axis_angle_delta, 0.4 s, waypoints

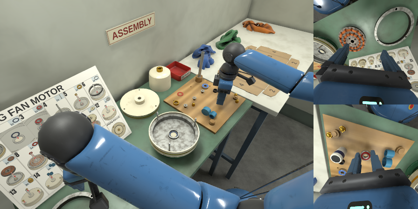R 420 -232 56, 0 0 -100, -43 90 0, 30. L 439 340 176, 13 -8 -99, 50 87 0, 94. Base. Camera 198 373 618, 51 -49 -71, -72 -70 -3

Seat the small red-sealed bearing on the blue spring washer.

right position: 2.8 13.3 4.7; rotation: 0.84 0.50 0.21 0.2; gripper: 0.0
left position: 0.0 0.0 0.0
base: 0.0 0.0 0.0
